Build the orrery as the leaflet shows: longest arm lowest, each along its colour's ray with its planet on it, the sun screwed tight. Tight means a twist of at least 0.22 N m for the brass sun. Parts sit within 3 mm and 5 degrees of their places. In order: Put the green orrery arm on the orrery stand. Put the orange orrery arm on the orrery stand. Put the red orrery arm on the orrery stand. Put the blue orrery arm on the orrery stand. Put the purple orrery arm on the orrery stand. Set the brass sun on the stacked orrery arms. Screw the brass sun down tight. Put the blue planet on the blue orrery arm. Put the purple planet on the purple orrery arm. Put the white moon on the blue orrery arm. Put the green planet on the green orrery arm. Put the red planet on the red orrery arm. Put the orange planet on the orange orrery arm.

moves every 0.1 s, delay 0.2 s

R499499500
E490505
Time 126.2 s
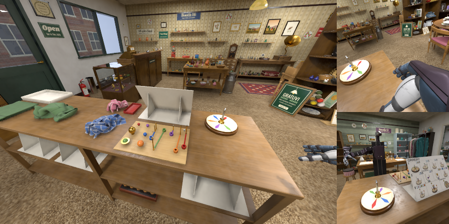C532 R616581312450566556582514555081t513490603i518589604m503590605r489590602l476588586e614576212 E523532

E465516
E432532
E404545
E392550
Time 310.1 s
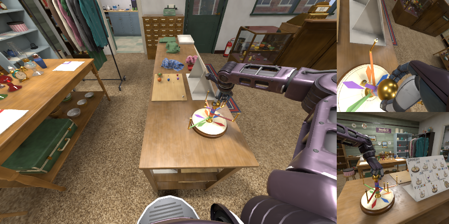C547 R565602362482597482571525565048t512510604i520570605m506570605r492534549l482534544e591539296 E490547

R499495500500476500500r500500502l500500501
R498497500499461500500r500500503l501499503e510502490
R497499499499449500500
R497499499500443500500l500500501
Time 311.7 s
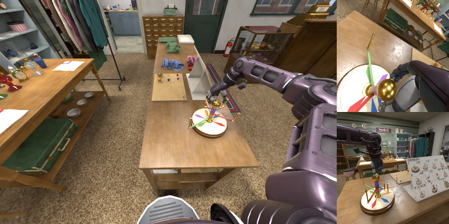C547 R564601361525597492408526531053t513506604i520572605m505572605r492534556l482533550e591547297 E490547

R499505498t500505500i500495500m500495500
R500505498
R500504499t500505500i500495500m500495500
Rt500504500i500495500m500498500
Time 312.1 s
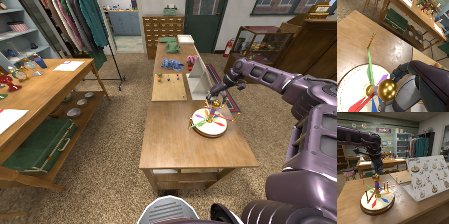C547 R564602361525596491409526531049t513509604i520570605m505569605r492534556l482533550e592547297 E490547

Rt500504500i500495500m501500500
R499499499t500504500i499500500m500501500
Rt499500500i499499500m500499500
Rt500504500i499497500m500497500r500500499
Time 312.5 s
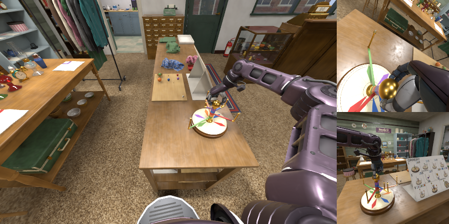C547 R564603361525596491409526531042t513513605i520567605m505568605r492534556l482533550e591548297 E490547

R499499499500502500500t500509499i500493499m500494499r500500498l500500498
R499499500500509500500t501513498i500492499m500493499r500500497l501500498e502496497
R500499500500519500500
R500499500501531499500i499493499r500500498l501500498
R500499500501540499500t503513498i498492499m500493498r500500498
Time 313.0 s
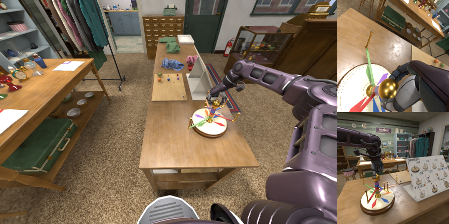C547 R564603361523596487416527547039t511515604i521565605m505566605r492534553l483533548e592546296 E490547

R501499500501545500500m500492498r500500498l500500498
R501499500500547500500t504513498r500500498l500500498e506490491
R502499500500547500500t505513498r500500498
R502499500501545500500
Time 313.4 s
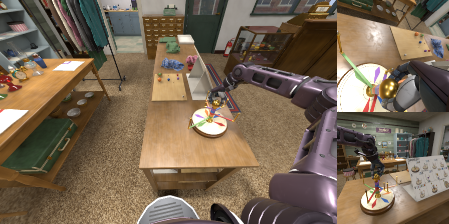C547 R564603361513596477454527584038t510515604i521565605m506566605r492533551l483533546e596544292 E490547

R502499499501538500500t506514498r500501498l500501498
R501499499500529500500
R500499499500516500500t508514498i497491499
R500499499
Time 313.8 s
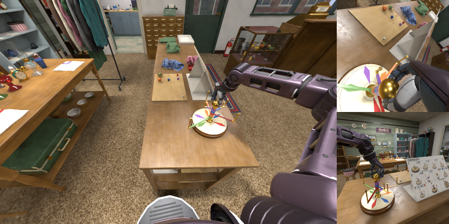C547 R565603361500597474502526597038t509515604i522565606m506566605r492534549l482534544e596542291 E490547

Rt510514498m499494499r499501499l500501499
hold
hold
hold
R498499499500505500500t509521495i498487497m499492498r500501500
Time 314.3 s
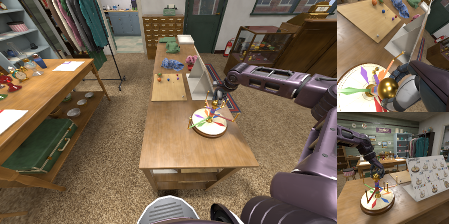C547 R565603362498597474507526596038t511514605i520566606m505565605r491535547l482535543e595542291 E490547

R498499499500509500500t509524494i498485497m499490497
R498499499500514499500t510526493i498484497m499489497e497495502
R499499499500518499500m500489497r500501499
R499499499500520500500i497484497
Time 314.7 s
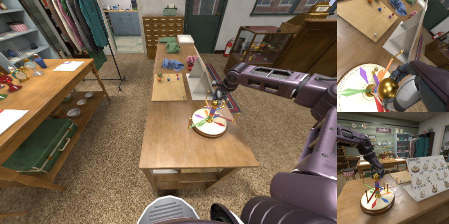C547 R565603362496597474517526595037t510515604i521565605m504564605r492536547l482535543e595541292 E490547

R499499499500520500500
R499499499500521499500t513526492
R499499499501520499500
R499499499501516500500
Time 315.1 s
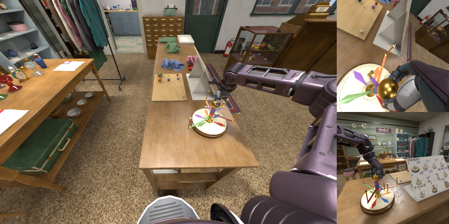C547 R565603361489596476543526587037t509515604i521565606m505564605r492536547l482535543e593540294 E490547

R499499499500512500500
R499500499500508499500t514525493i497484496
hold
hold
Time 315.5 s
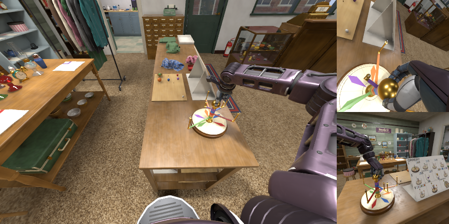C547 R565603361485597479557526578037t509515604i521565606m505564605r492536547l482535543e592540295 E490547

Rt511520496i497488498m500491498
Rt504507499i499496499m500497499
Rt500499500i500501500m500501500
Rt500497500i500503500m500503500
Rt501495500i500505500m500505500
Rt503490500i499509500m500509500r500498503l500500502
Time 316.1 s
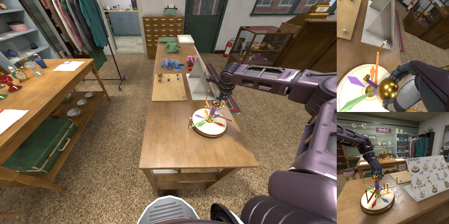C547 R565603361485597479557526578040t509514604i521566605m505566605r492536547l482535543e592540295 E490547

Rt503493500i499505500m500506500r500499503l500499503
Rt502496500i499502500m500502500r500498506l500498505
Rt501500500r500500504l500499503
Rt501501500i500499500r500500502
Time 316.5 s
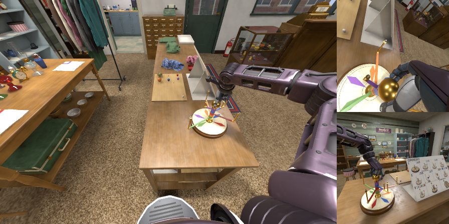C547 R565603361485597479558525578056t511505604i520573606m505574605r492535549l482534545e592540295 E490547

Rr500500502l500500501
Rl500500501
hold
R499497499r500500501l501500501
R499488499r500500501l501500501e500493498
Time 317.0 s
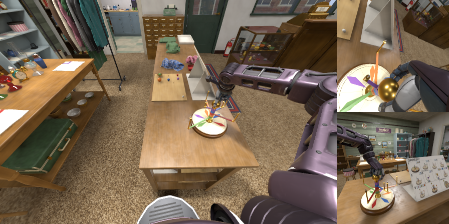C547 R565603361485597479558525577054t512506604i520572606m505573605r492534554l481533548e592540295 E490547

R499479499e500490497
R499477499l500500501e500491497
R499482499
R499490499
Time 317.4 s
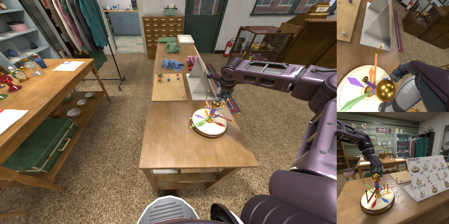C547 R565597361485597479558525578054t512506604i520572606m505573605r492534555l482533549e592537294 E490547

hold
hold
R492496499501499501500t500506500i500496500m500495500
R483495499502498503500
R468501500505495505500i500496500m500495500
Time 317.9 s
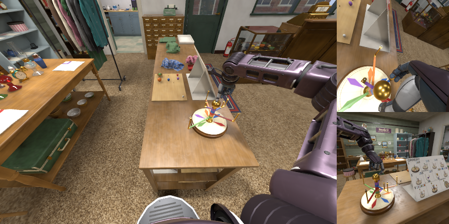C547 R565594361485597479558525578054t512506604i520572606m505572605r492534555l482533550e592536294 E490547

R455510500507493507500t500504500i500495500m500495500
R446516500508492508500t500504500i500495500m500496500e490504511
R441517500508492509500t500505500i500497500e486504514
R439517499509492509500t500502500i500498500e483505516
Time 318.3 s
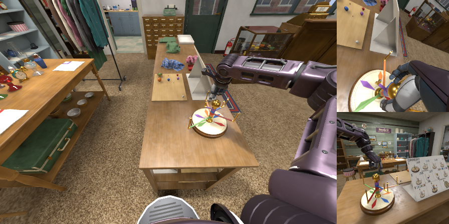C547 R550596362479597485550524584041t513513604i520566606m505566605r492534555l482533550e589537297 E490547

R438518499509492510500t500506499i499496499m500496499e481509517
R439518499509491510500t500499500i500499500m500499500e479512518
R439518500508491511500e476514519
R438518500508491511500m500502500
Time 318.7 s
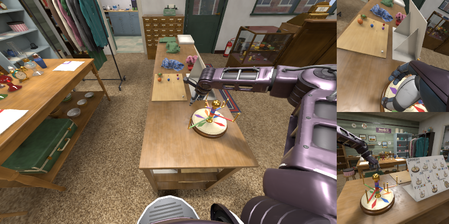C547 R525603362468595494537519591032t513518604i520562605m505562605r492534555l482533550e581540304 E490547

R439518500508492511500
R440518500507492511500
R440519500507492512500e469526515
R439519501507491512500
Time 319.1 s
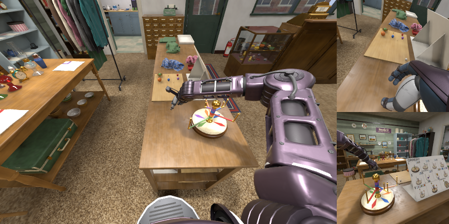C547 R497612363453588499521512597036t512515604i520563606m505564605r492534555l482533550e569548312 E490547

R439518501506491512500
R441518501506492512500e466532507
R442518501506492512500
R449516500506493510500
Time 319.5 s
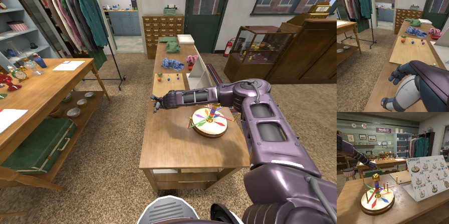C547 R474618363441581499508508599036t512515604i520563606m505564605r492534555l482533550e555560316 E490547

R458516500505495509500
R471513501503497506500
R484511501502498503500
R493507500
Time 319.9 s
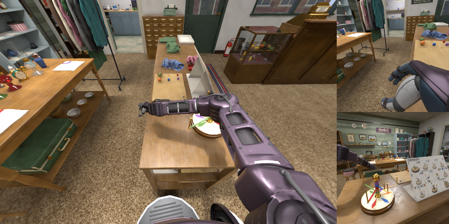C547 R455625363431572498498502600036t512515604i520563606m505564605r492534555l482533550e543572316 E490547

R498502499501500501500
hold
hold
hold
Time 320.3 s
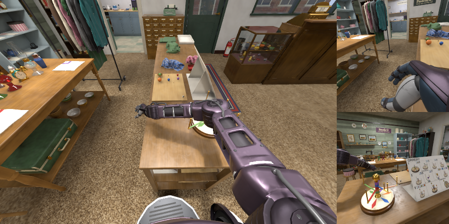C547 R452627364429571498497500600036t512515604i520563606m505564605r492534555l482533550e542575315 E490547

hold
B500502499
B499508495
B498517490
B498526485
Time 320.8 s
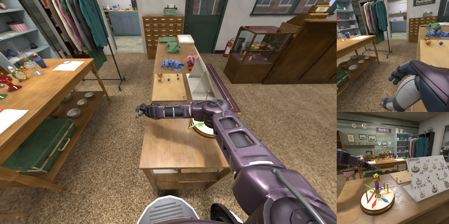C547 R452627364429571498497500600036t512515604i520563606m505564605r492534555l482533550e541575315 E490547

B497535480
B497543474
B496550470
B496556467
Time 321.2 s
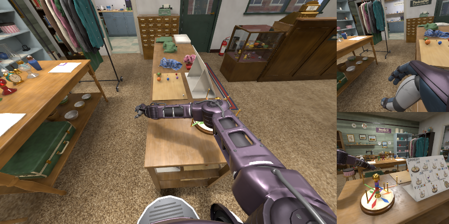C547 R451627364429571498497500600036t512515604i520563606m505564605r492534555l482533550e541575315 E490547

B495563464
B496566461
B496570459
B496573457
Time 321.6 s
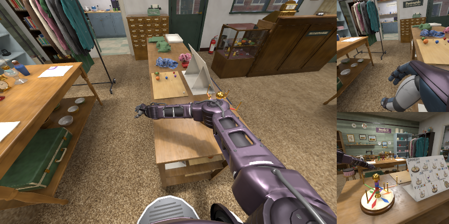C547 R452627364429571498497500600036t512515604i520563606m505564605r492534555l482533550e543575317 E490547

B495573458
B495573457
B495572458
B496568460
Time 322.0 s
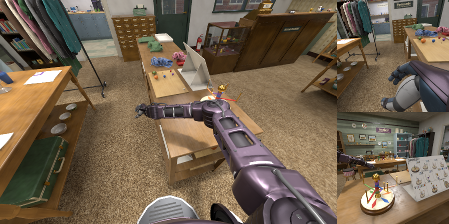C547 R452627364429571498497500600036t512515604i520563606m505564605r492534555l482533550e541575316 E490547

B496564462
B496559465
B496555468
B496546473
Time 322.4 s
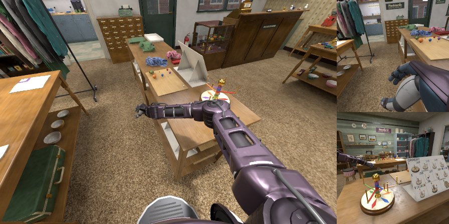C547 R452627364429571498497500600036t512515604i520563606m505564605r492534555l482533550e542575315 E490547

B497539477
B497530482
B498522487
B499512493
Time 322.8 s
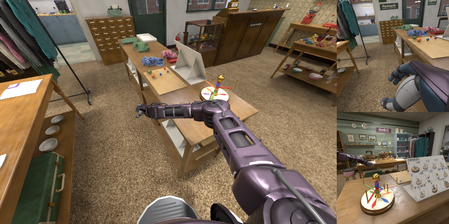C547 R452627364429571498497500600036t512515604i520563606m505564605r492534555l482533550e542575316 E490547

B501506497
B504504496
B509507493
B514511489
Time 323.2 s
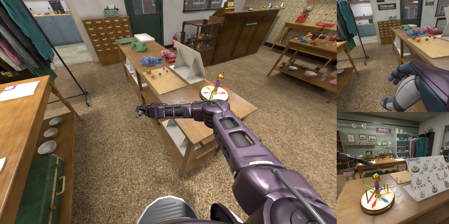C547 R452627364429571498497500600036t512515604i520563606m505564605r492534555l482533550e541575316 E490547

B520516485
B525520480
B530524476
B535527473
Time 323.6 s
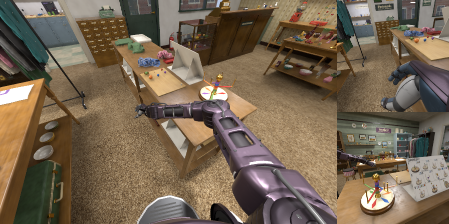C547 R452627364429571498497500600036t512515604i520563606m505564605r492534555l482533550e541575316 E490547

B541531469
R498501501 B544534466
B548537463
B550539461
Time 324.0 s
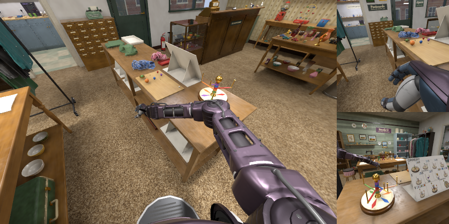C547 R452627364429571498497500600036t512515604i520563606m505564605r492534555l482533550e541575316 E490547

B554541459
B556542457
B558544456
B560545454
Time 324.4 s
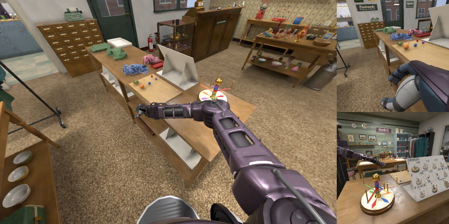C547 R452627364429571498497500600036t512515604i520563606m505564605r492534555l482533550e542575316 E490547

B561546454
B561546454
B561546454
B560545454
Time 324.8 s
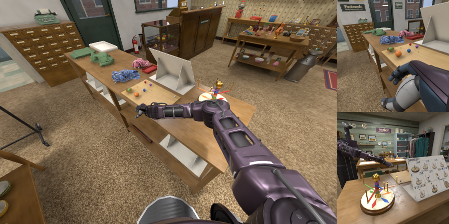C547 R452628364429571498497500600036t512515604i520563606m505564605r492534555l482533550e542575315 E490547

B558543456
B556542457
B554541458
B551539460
